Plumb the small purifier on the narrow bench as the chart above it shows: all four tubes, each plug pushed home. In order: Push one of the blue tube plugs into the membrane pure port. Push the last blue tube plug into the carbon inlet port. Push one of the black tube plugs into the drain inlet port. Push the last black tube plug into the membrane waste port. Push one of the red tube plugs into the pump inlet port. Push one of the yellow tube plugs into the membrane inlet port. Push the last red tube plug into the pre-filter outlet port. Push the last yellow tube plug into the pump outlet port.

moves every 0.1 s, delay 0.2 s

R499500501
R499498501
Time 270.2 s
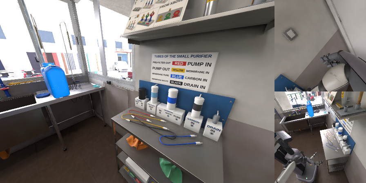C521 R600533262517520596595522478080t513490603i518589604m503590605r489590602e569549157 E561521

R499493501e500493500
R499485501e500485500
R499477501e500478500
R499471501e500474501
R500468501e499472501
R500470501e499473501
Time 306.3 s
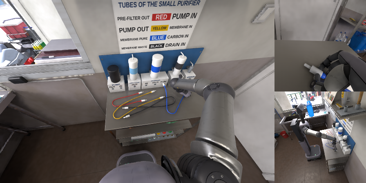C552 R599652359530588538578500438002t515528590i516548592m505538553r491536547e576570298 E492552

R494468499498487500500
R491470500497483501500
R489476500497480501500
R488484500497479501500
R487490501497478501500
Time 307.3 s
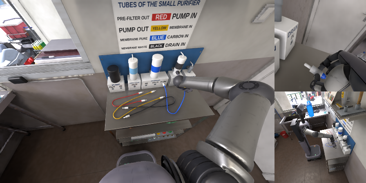C552 R590638361506591542599499486002t515528590i516548592m505538553r491536547e586558287 E492552

R487511519501482501500
R489514523501486501500
R492513520501491500500
R496509515
R498504507
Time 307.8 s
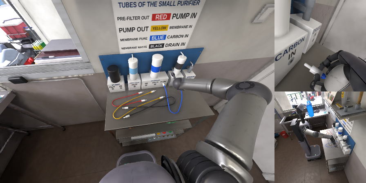C552 R585643368496590543599500510002t515528590i516548592m505538553r491536547e585559289 E492552

hold
hold
R499499500
hold
hold
R498497501
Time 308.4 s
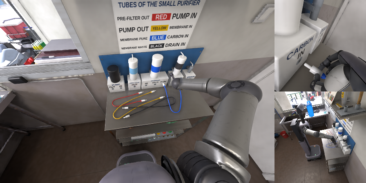C552 R584645371495590543599500513002t515528590i516548592m505538553r491536547e582561292 E492552

R497496503
R496495505
R496496504
hold
hold
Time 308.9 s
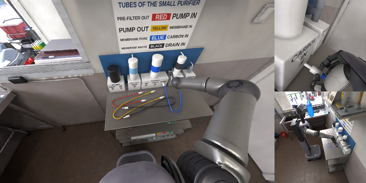C552 R583644372495590543599500513002t515528590i516548592m505538553r491536547e582561292 E492552

hold
R499498502
R499498505
R499498506
R499499504
R499499502
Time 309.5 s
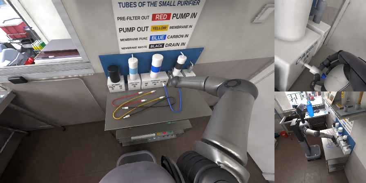C552 R583643374495590543599500513002t515528590i516548592m505538553r491536547e580561293 E492552

hold
hold
R498498503500501500500
R497498505500503500500
R496498508500503500500
R495498509500503500500
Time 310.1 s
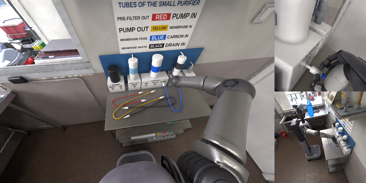C552 R583643375495590543599500512002t514528590i516548592m505538553r491536547e579561294 E492552

R495498510500502500500
R495497509500502500500
R494497509500502500500
R493498510500502500500
R493499510501502500500
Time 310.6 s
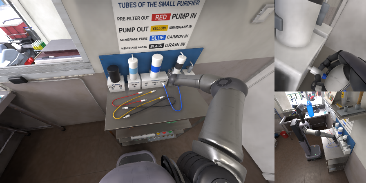C552 R582643378497590543600499508002t513528590i515548592m505538553r491536547e576563297 E492552

R492499510
R494499509
R496499507500498500500
R498499504500496500500
R500500500500494500500
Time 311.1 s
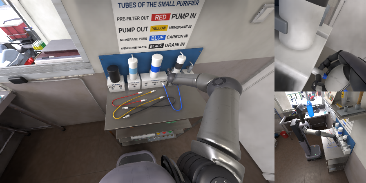C552 R581643380499590543600499505002t512529590i515549592m505538553r491536547e574563299 E492552

R500500500
hold
hold
hold
R499499498
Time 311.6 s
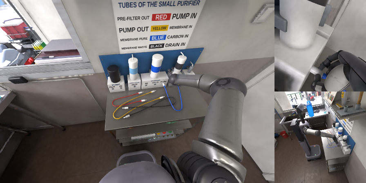C552 R582643378496590543600499510002t513529590i515548592m505538553r491536547e577562297 E492552

R500499496
R500499495
Rt502517489
hold
R500499497
hold
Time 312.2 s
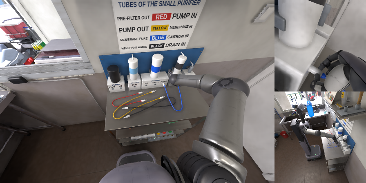C552 R582643377496590543599499510002t515528590i516548592m505538553r491536547e578562295 E492552

R499498498
hold
hold
hold
R499498499
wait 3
Rt501517490
R500499498t500508496i501491495
R501499496t500499500i500499500
R501500496t500498500i500501500
Rt500497500i500503500
R500500497t500497499i500504499
Rt499493500i499510499m500499503r500499502
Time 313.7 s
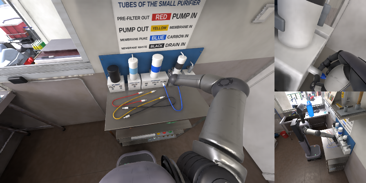C552 R582643377496590543599499510005t514526591i515549593m505538553r491536547e578562295 E492552

Rt499493501i499508499m500499506r500499504
Rt500497500i499505500m500499506r500499504
Rm500500505r500499505
Rm500500504r500499504
Rt500501500r500499504
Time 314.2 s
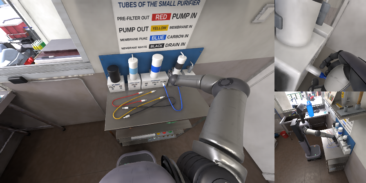C552 R583643377496590543599499510016t514519591i514559591m505536558r491535550e578562295 E492552

Rr500500502
hold
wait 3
R499495498
R500490495500499500500
R500479490500498500500
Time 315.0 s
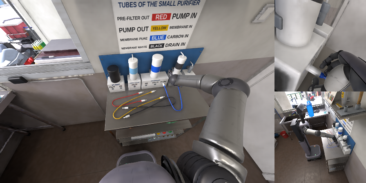C552 R582643377496590543599499510015t514520591i514559592m505536562r492534555e578562295 E492552

R501468484499496499500
R493463478498492498500
R481467472496486496500
R468477470495481495500
R461487471494479495500
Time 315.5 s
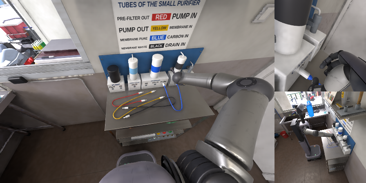C552 R580631370494591541598498519015t514520591i514559592m505536562r492534555e585554287 E492552

R459494473494478496500
R458498475494477496500
R457500475495477496500e504495493
R457500475495477497500
R457500475496477498500
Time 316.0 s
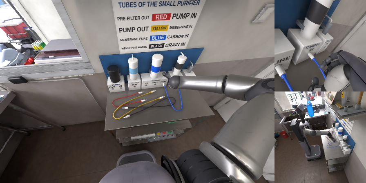C552 R563628358489595530586494551015t514520591i514559592m505536562r492534555e588549282 E492552

R458500475496477498500
R457501475496477499500
R457501475496477499500
R457500476496476500500
R457500476497476500500
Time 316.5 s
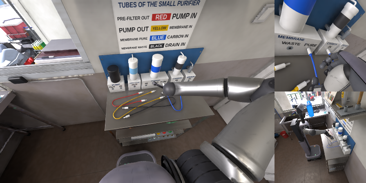C552 R544629346483597519563496578015t514520591i514559592m505536562r492534555e587547281 E492552

R457500476497476501500e497498502
R457500476498477501500
R457501477498477502500
R457501478498477503500
R457501479498476503500
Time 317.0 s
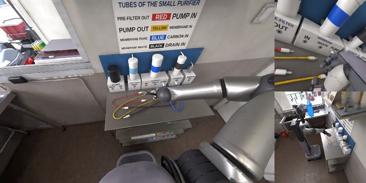C552 R527629337478597509534499594015t514520591i514559592m505536562r492534555e585545282 E492552

R457501479498476504500
R457502479498476504500
R457504478499477505500e489505513
R457508477499477505500e489511516
R458514475500477506500e489517518
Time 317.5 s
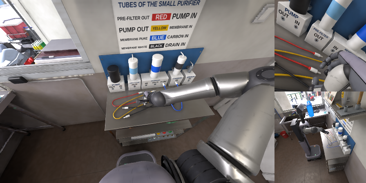C552 R506630326471596496495503600015t514520591i514559592m505536562r492534555e579544287 E492552

R461520475500478506500e488523520
R465527475500481506500e489530521
R474527480500486505500e491531518
R483522487500491503500e493526513
R491514494500495502500
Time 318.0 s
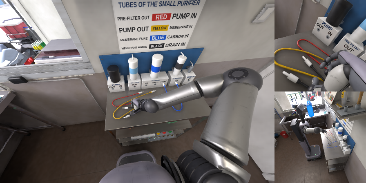C552 R491638316467594487467501594015t514520591i514559592m505536562r492534555e574551294 E492552

hold
hold
hold
hold
hold
R499500499
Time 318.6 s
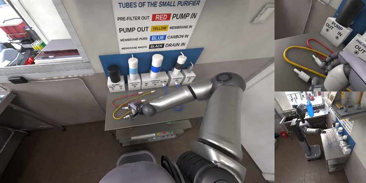C552 R488643314466593485461501592015t514520591i514559592m505536562r492534555e573558298 E492552

R499500500
hold
R499500500
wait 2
R497504497
R494509493
R491516491
R490519491
R492518492
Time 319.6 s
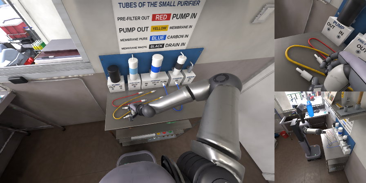C552 R486646313466593485461501592015t514520591i514559592m505536562r492534555e571561299 E492552

R494513494
R498507494
R501503492
R503502490
R503502490
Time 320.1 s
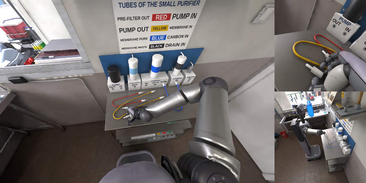C552 R485651310466593485461501592015t514520591i514559592m505536562r492534555e569567301 E492552

R502503495
R500504499
R499503502
R498502501
Rm500500501
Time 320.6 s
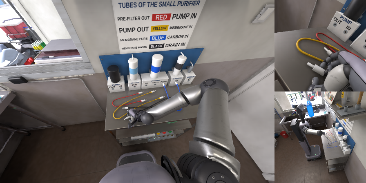C552 R485653308466593485461500592015t514520591i514559592m505536562r492534555e570568301 E492552

hold
hold
hold
R499500499t501505500i501495500
hold
Ri501495500
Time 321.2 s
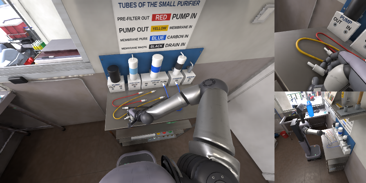C552 R485653308466593485461500592014t514520591i514559592m505536561r492534555e570568301 E492552

R499499499t500502500i500501500
Rt500501500
Rt500501500
R499500500t500502500
Rt500503500
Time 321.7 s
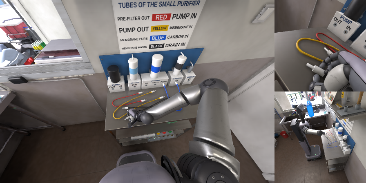C552 R485653308466593485461501592008t515525591i515556592m505536562r492534555e570568301 E492552

hold
R499499499t500502500
hold
hold
Rt500501500
